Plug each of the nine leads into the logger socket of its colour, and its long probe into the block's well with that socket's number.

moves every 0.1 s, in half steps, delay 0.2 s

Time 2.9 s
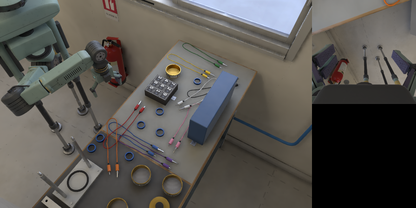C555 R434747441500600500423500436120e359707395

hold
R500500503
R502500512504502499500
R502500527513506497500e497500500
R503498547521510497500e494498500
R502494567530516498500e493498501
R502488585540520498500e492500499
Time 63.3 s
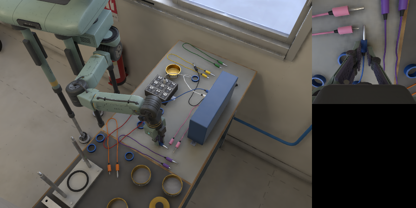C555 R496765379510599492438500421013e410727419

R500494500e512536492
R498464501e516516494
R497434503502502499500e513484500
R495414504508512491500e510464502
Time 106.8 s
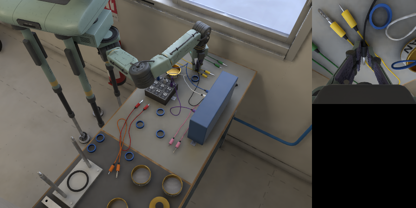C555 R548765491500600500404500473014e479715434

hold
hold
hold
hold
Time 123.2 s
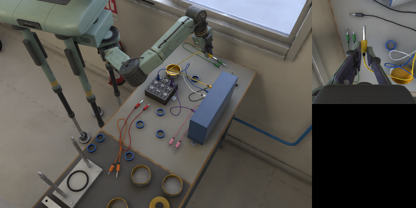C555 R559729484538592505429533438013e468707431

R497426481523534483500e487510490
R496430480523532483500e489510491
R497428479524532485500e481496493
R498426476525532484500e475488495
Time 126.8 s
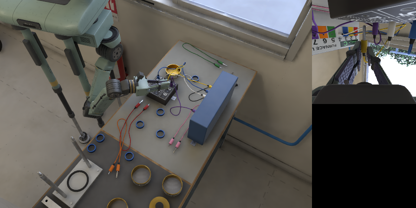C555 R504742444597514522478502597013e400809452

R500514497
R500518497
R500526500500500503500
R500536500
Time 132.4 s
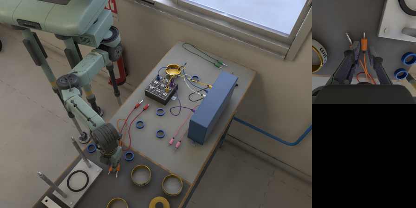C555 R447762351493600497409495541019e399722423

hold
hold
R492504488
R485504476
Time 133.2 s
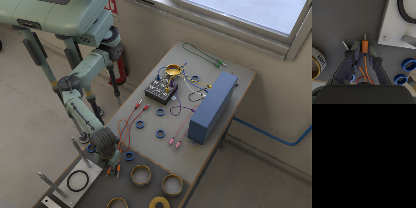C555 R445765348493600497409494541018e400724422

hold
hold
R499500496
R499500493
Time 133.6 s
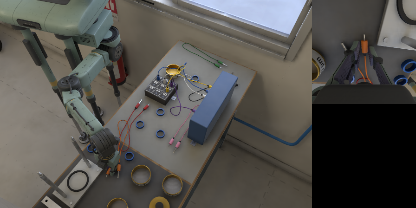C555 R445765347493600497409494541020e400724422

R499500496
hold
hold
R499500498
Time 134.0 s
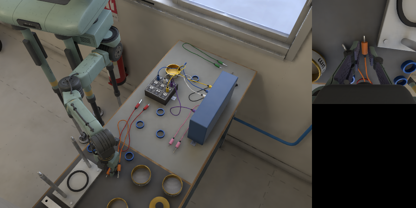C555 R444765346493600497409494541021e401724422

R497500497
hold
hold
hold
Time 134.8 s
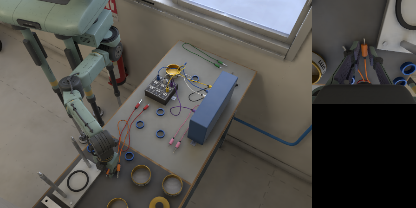C555 R443765345493600497409494541021e401723422

hold
hold
R499500493
R499500490
R501500492
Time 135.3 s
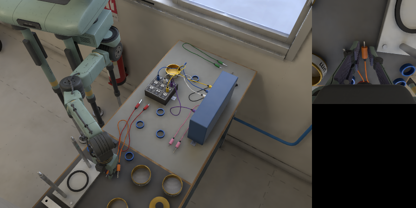C555 R443765344492600497409494541021e403723421

hold
R500500500
hold
hold
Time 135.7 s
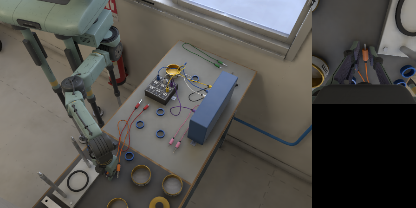C555 R443765342492600497409494541021e404723421

hold
R505500522500494500500
R511500541500490500500
R507500530
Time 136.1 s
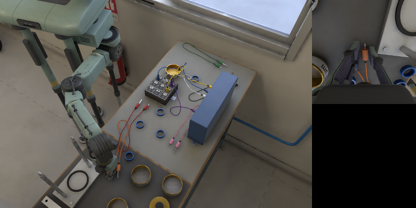C555 R444765344493600497408494539021e402723422

R503502510502498499500
hold
R500502500
hold
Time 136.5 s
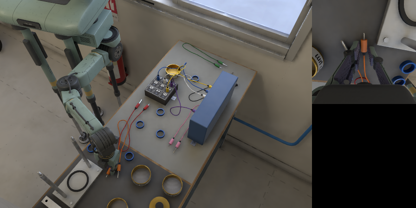C555 R444765348493600497407495536021e399723423

R500502500500500500479
hold
hold
hold
hold
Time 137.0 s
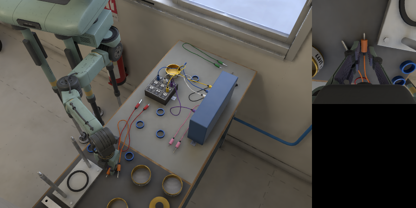C555 R445765348493600497407495536014e399724423

hold
hold
hold
hold
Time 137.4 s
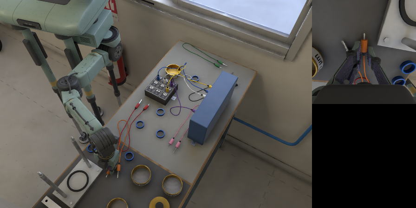C555 R445765348493600497407495536013e399724423

hold
R497468505500498500500
R496434511500494500500e502460512
R503408521500486500500
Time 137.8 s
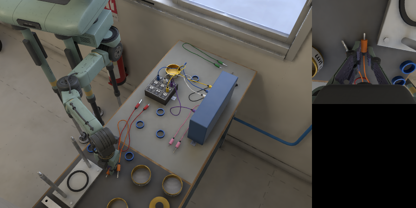C555 R444765348493600497407495536012e399723423

R510404531502480499500
R518404537502478496500
R519404541501478492500e498454520
R516402547497476481500
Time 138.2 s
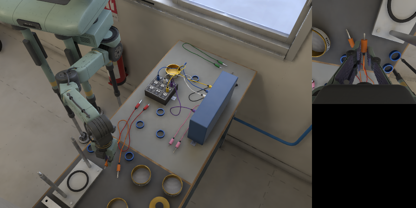C555 R445748352494600496404495527012e400715425

R510402549492476472500
R503408550493478470500
R499412554493478470500
R498412557490478469500
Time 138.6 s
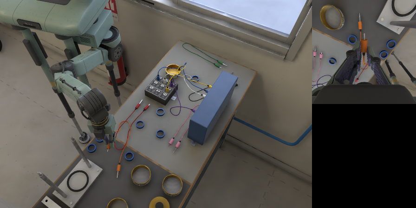C555 R449726362508599493401508510012e395707430

R501412560488478471500
R513420562488478473500
R529426568488478476500
R541434570487478479500e486498512
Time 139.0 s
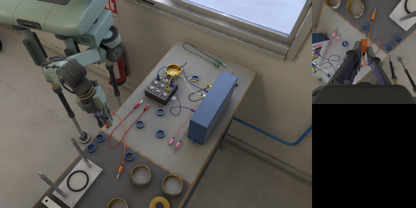C555 R449706375531594488405530492012e386706436

R551440572486478480500e489496509
R559448576486478483500e500498500
R567458572487480488500e514504488
R576488559489480496500e526502481
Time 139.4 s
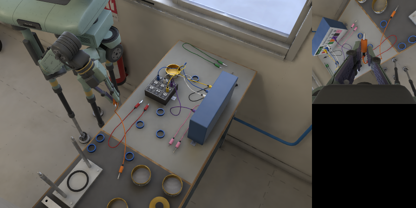C555 R457691390547587485414542473012e382706439

R587514547491480505500e536498477
R593534539492480512500e545496475
R594544533492480515500e550492476
R591548530492480515500e561500469
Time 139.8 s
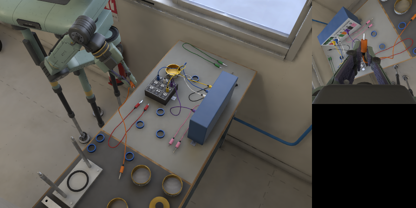C555 R476689404552584485421540455012e390705434

R589546527493480514500
R591548527495478515500
R591548530493478516500e582502472
R586554527494480518500e583504477
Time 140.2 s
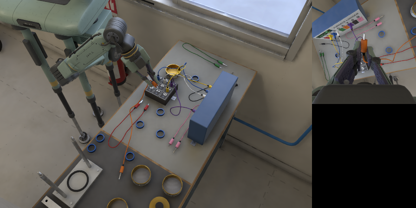C555 R493698410545589487424530442012e400704429

R580560523496480520500e578500484
R576570522498478523500e573492493
R570578517499478524500e573494496
R564584514501478526500e579506494
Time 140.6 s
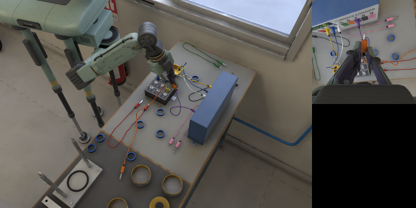C555 R512710416533594490431517430012e418704424

R563586512502478527500e583516492
R554590511504480526500e579524494
R543592508504484523500e569530494
R533578496502492514500e544532494
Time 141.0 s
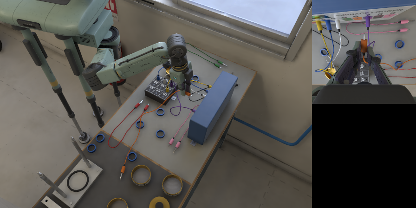C555 R527728419515599495442505419012e435705423

R527558488e525526495
R516530491
hold
R500498500
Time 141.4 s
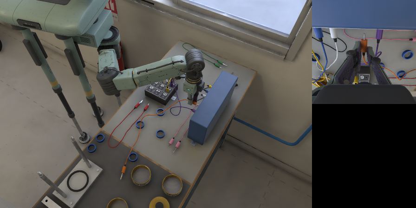C555 R535746419504600497448500415012e447712422

hold
hold
R505498496
R509496492
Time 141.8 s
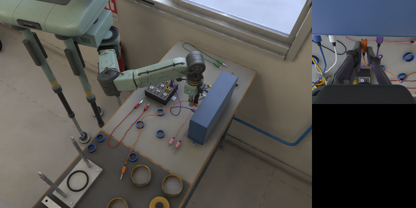C555 R536746419504600497448500415012e447712422

R512498492
R513500491
R515500490499500498500
R518498487496500495500
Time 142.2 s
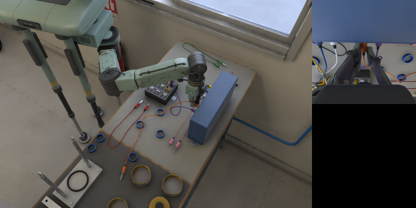C555 R537745418504600497448500415012e449712422

R521498485498500494500
R521498485498500494500
R518498487
R513498491
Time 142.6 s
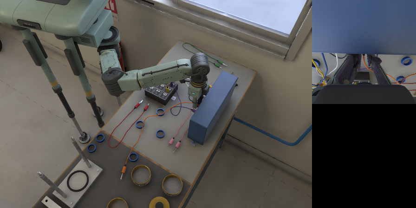C555 R540745416504600498448500415012e452713423

R506498495496502495500
R497498500499500498500
R497498500
R497498500
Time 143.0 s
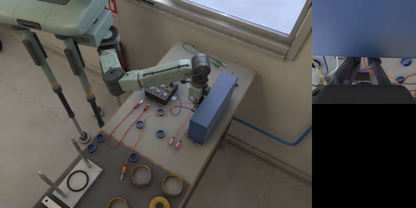C555 R540746416504600497448500415012e452713423

hold
hold
R497498500500502500510
R497498500500502500509
hold
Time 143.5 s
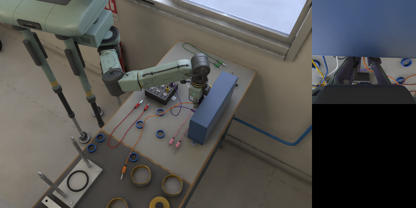C555 R540746416505600497448500414012e452713423

hold
R501486502e501486504
R501462502e506474510
R481448493500506500500e489472509
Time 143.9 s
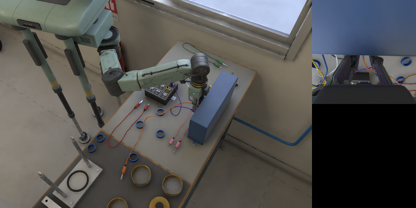C555 R540745416505600497448500415022e451713423

R444448477500520500500e457474502
R418462457499530498500e431480496
R414486442499534498500e427492491
R416502432500536500500e427502491
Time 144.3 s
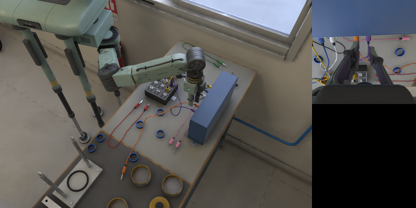C555 R532735412505600496440500420022e448707424

R418510428498536501500e432504495
R419512430497534500500e436506496
R418512428499536498500e436508499
R419510430499536498500e443506501
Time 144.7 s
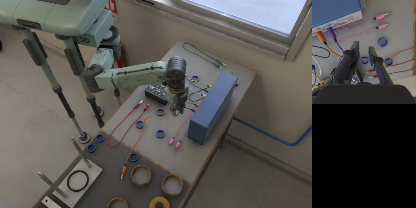C555 R511735396504600493419500442022e428707422

R419512430499536498500e447506503
R419512430499536498500e451508505
R419510430497534500500e457508505
R419510430496534498500e460506505
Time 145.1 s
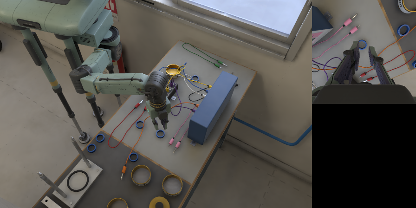C555 R496738382504600492407501463022e418708423

R418510428497536497500e463506506
R421512428497536497500e470506505
R422512430497534497500e475506505
R420518431497536497500e479510503
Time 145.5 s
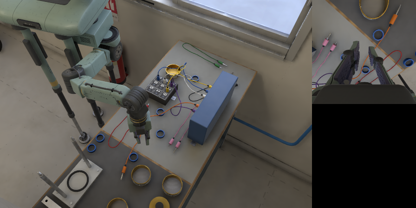C555 R478740366504599490401502489022e409710424

R420526431497536497500e480514501
R442542447497530497500
R474562475497520500500
R495558494497510500500
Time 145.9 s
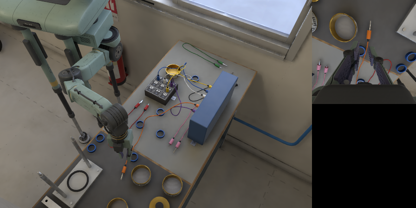C555 R461745351503599488401505515022e404712424

R501530502
hold
hold
hold
